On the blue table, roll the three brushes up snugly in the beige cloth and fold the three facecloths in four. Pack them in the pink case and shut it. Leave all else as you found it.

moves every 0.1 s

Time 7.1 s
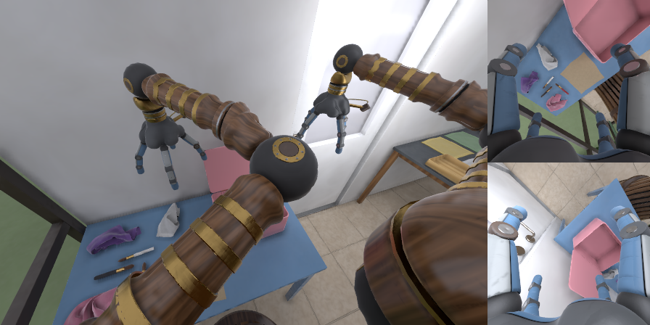C543 R582602405500600500405500468196t500390679i609500679m500609679r391500679e642546321 L436605365500600500595500532195t500610679i610500679m500390679r390500679e515546298 E481542

R499498498 L499498498
B500497500
B500489500
B500479500
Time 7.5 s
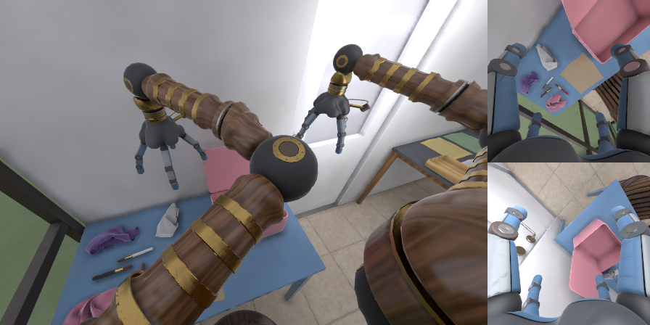C543 R583601405500600500405500468196t500390679i609500679m500609679r391500679e643546321 L436605365500600500595500532195t500610679i610500679m500390679r390500679e515547298 E481542

B500470500
B500463500
B500458500
B500457500
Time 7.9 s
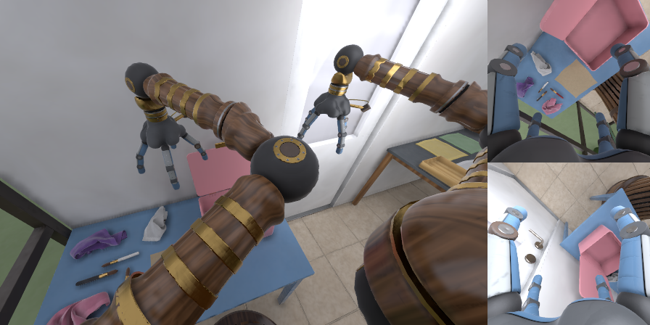C543 R583602405500600500405500468196t500390679i609500679m500609679r391500679e640547320 L436604365500600500595500532195t500610679i610500679m500390679r390500679e512547297 E481542

B500460500
B500466500
L495499497 B500474500
B500483500
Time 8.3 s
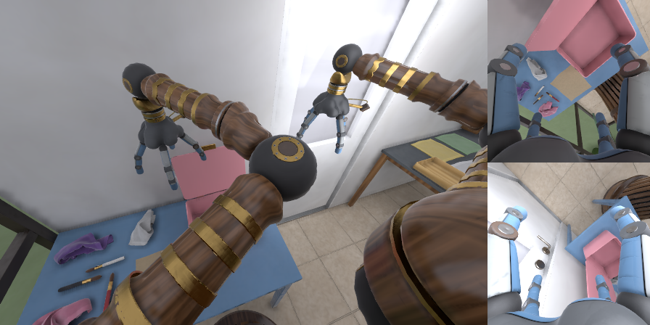C543 R581602405500600500405500468196t500390679i609500679m500609679r391500679e639546320 L435605364500600500595501532195t500610679i610500679m500390679r390500679e512546297 E481542

B500492500
hold
hold
hold
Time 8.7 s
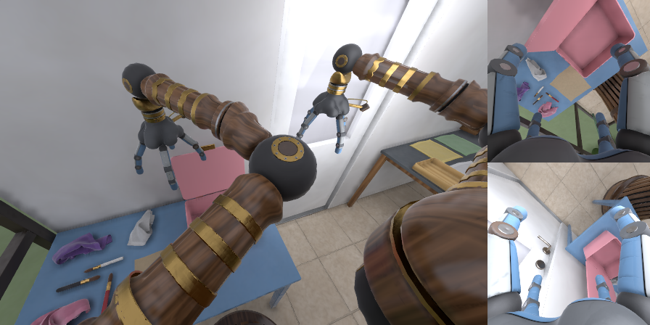C543 R582601405500600500405500468196t500390679i609500679m500609679r391500679e642546321 L435605364500600500595500532195t500610679i610500679m500390679r390500679e515546298 E481542

hold
hold
E506502
E527508
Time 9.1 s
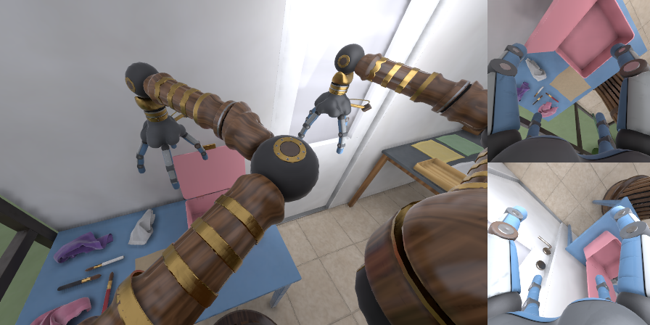C543 R583602405500600500405500469196t500390679i609500679m500609679r391500679e642546320 L437605365500600500595500531195t500610679i610500679m500390679r390500679e515547298 E482543

R497497498 E559517
E593527
E619535
E633538
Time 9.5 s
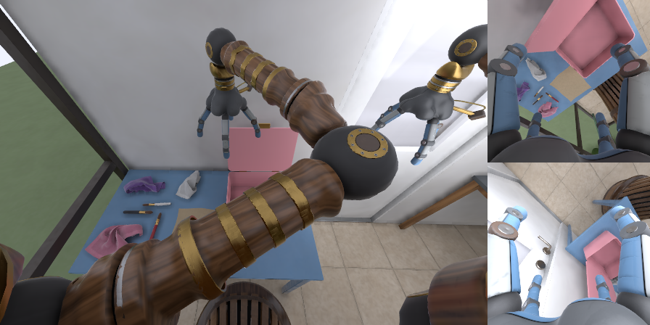C550 R647599358500600500400500509196t500390679i609500679m500609679r391500679e668544257 L497602380500600500600500491195t500610679i610500679m500390679r390500679e542544288 E505549

E631538
R499498498 E614533
E584525
E549514
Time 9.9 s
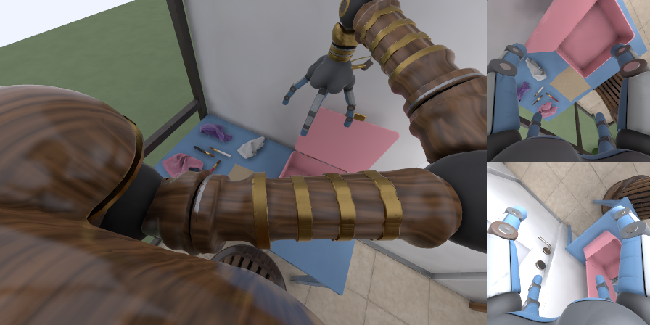C558 R689596279500600500416500554196t500390679i609500679m500609679r391500679e661541180 L566599367500600500584500446195t500610679i610500679m500390679r390500679e564541264 E532557

hold
hold
hold
hold
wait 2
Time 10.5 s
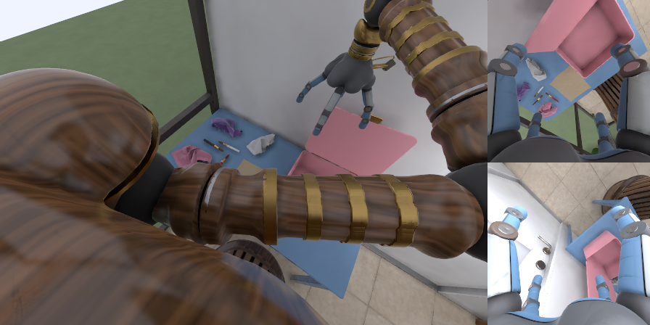C558 R691596270500600500418500558196t500390679i609500679m500609679r391500679e659541172 L572599364500600500582500442195t500610679i610500679m500390679r390500679e565541261 E535558

L480498502500497500500
L462498504500494500500
L455498505500493499500
L456498505500493500500
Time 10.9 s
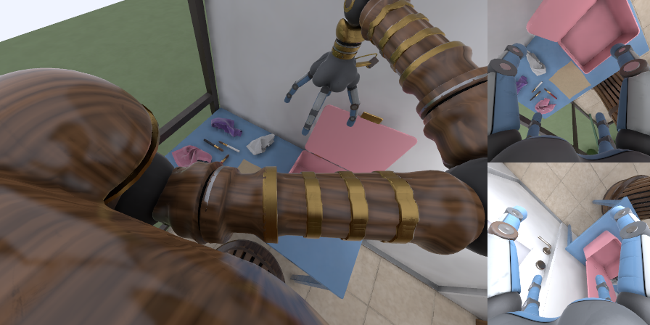C558 R691596270500600500418500558196t500390679i609500679m500609679r391500679e659541172 L560599366501600500586500448195t500610679i610500679m500390679r390500679e565540263 E535558

L456498505500493501500
L457498504500493501500
L458497504500493500500e502503513
L457497504500493500500
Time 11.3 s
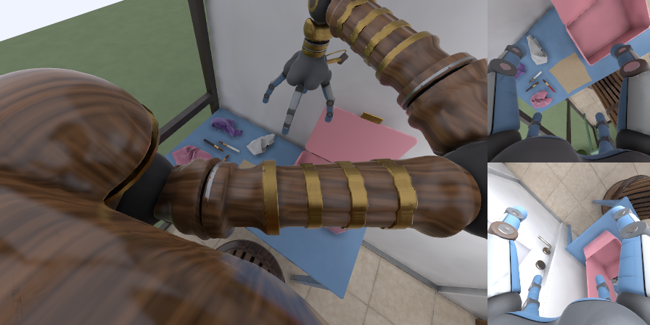C558 R691596270500600500418500558196t500390679i609500679m500609679r391500679e659541172 L542599368501600500591499458195t500610679i610500679m500390679r390500679e565539268 E535558

L457499504500493501500
L457501504500492501500
L459506504500491501500
L460512504500490501500
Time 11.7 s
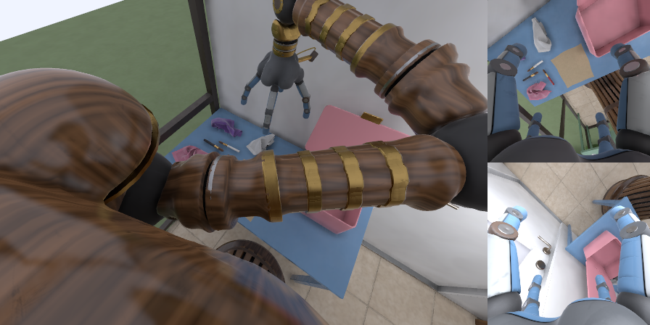C558 R691596270500600500418500558196t500390679i609500679m500609679r391500679e659541172 L524600370501600500595500469195t500610679i610500679m500390679r390500679e566538276 E535558

L461515503500489501500e502514521
L460515503500489500500e501514525
L460515503500489500500
L460515503500489501500
